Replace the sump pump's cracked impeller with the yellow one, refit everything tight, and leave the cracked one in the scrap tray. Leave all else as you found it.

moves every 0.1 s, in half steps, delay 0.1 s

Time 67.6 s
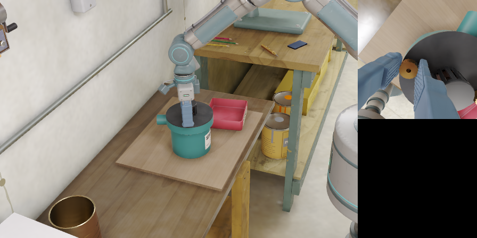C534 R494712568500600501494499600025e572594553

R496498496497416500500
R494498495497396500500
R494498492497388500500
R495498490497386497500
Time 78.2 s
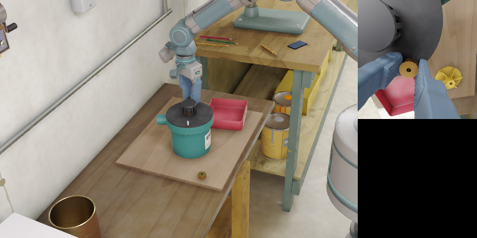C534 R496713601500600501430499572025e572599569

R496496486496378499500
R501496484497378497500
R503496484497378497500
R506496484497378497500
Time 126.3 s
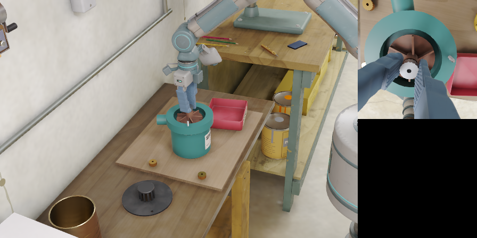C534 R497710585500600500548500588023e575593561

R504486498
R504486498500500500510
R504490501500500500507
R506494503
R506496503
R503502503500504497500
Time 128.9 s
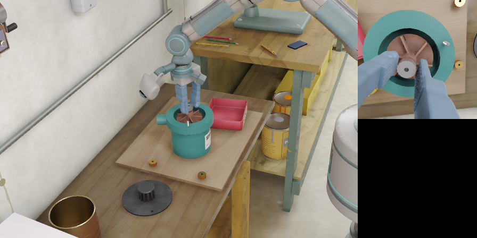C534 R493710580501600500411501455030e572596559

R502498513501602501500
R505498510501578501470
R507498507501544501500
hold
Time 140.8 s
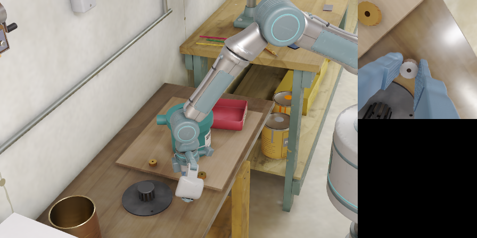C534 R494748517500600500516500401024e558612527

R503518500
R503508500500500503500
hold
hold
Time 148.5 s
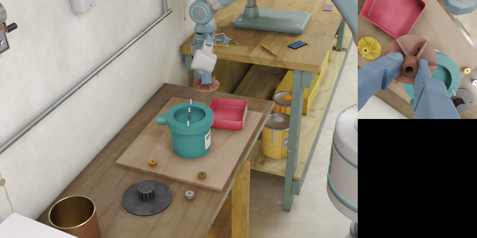C534 R516694603499600500507500400024e591582567

R560548570501494499500
R553568561500494500500
R539586546501494499500
R529596531501494499500
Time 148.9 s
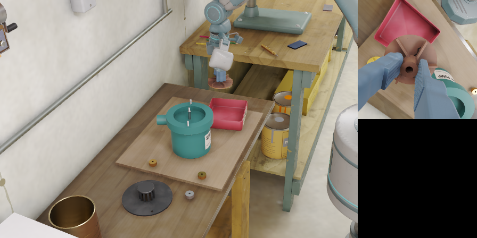C534 R527703616500600500511500401024e592584574

R516596518
R510588509501496501500
R506566503
R504542498
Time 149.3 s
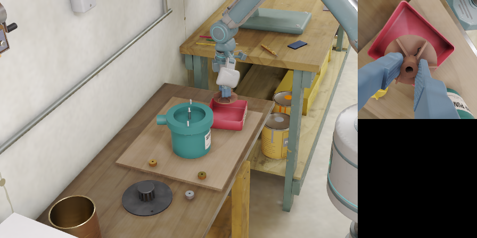C534 R531726622501600500515500401024e585594583

R501518499
R501504499500498500500
hold
hold
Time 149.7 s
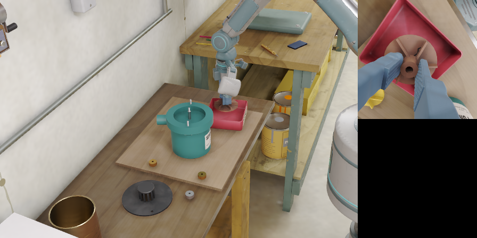C534 R531730622500600500516500401024e584595583

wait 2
R500496497
hold
R500496497
hold
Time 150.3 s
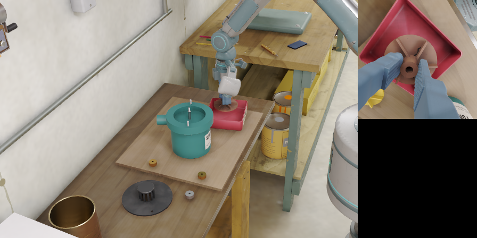C534 R531730622500600500516500401024e584595583

hold
R501512499
R501530499
R501544499
R501548499
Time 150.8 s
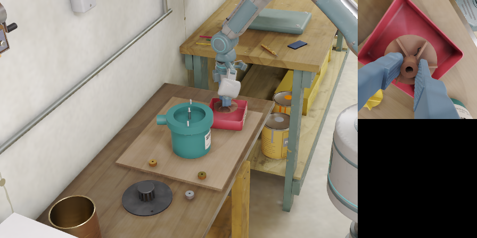C534 R531733622500600500516500401024e582597584

R503540497
R501528499
R501518499
R501514499
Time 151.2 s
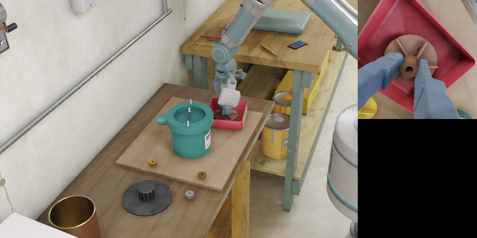C534 R531742622500600500516500401024e578603587

R501508499
hold
hold
hold
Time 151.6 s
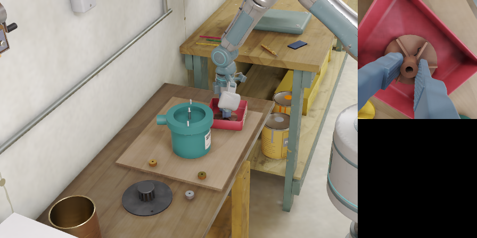C534 R530744622500600500516500401024e578604587

R501498499
R501500499
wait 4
R503496500500500500510
hold
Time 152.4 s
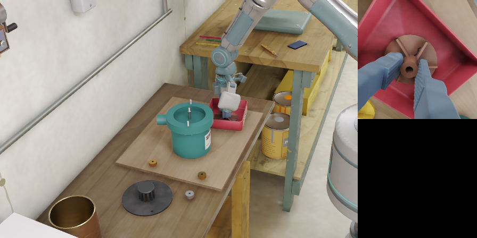C534 R531744622500600500516500401024e578604587

hold
hold
R500496497
R501484496
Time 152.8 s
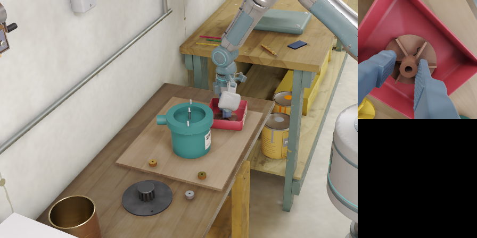C534 R531744622500600500516500401034e578604587

R501466493501504501500
R494444497501514501500
R478432504500528500500
R444442520500542500500
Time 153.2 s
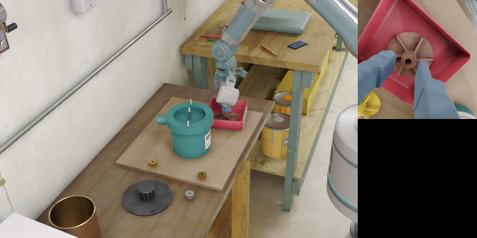C534 R530736621500600501509501400034e580600585

R417462530500552500500
R401482535500556500500
R397490537500554500500
R397498537501552501500
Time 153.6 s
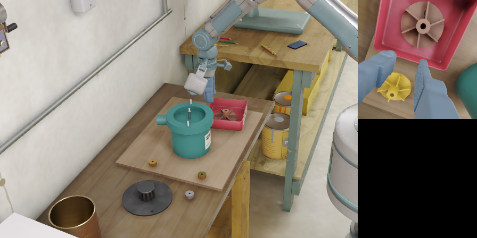C534 R510729628501600500468500405034e574608586

R398502535501550501500
R410508532501548501500
R423514525501542501500
R450520517501532501500
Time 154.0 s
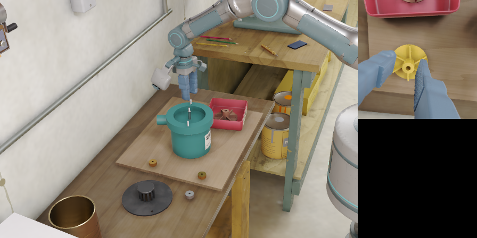C534 R492730635501600500441500420034e566622589

R474520508502522504500
R492512503
hold
R503498500500500500500
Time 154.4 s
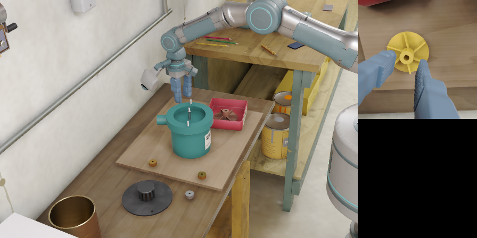C534 R487734636500600500430500428034e562632590

hold
hold
hold
hold
R504512501
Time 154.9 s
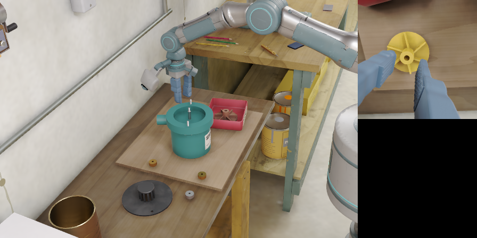C534 R487734636500600500430500428034e562632590

R507528501
R507540501
R504536501
R504528501
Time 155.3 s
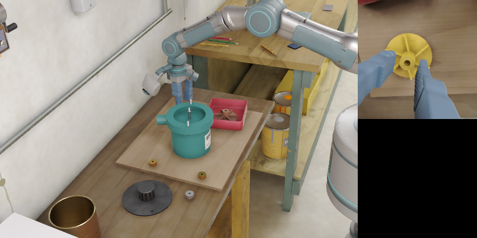C534 R487740637500600500430500428034e561635591

R504518501501500501466
R506508500
R506502500
hold
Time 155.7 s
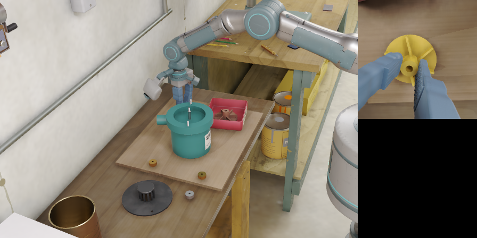C534 R488744637500600500430500428024e561637592

hold
hold
R503488500
R503472500
R501448499500496500500
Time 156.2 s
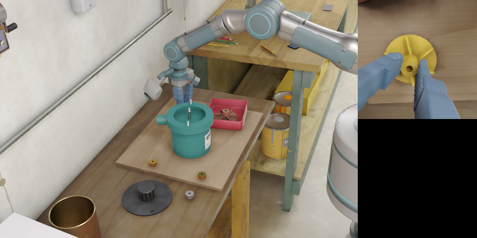C534 R488744638500600500430500428024e561637592

R501430496500490500500
R503408494500484500500
R502392489500478500500
R505382480499472499500
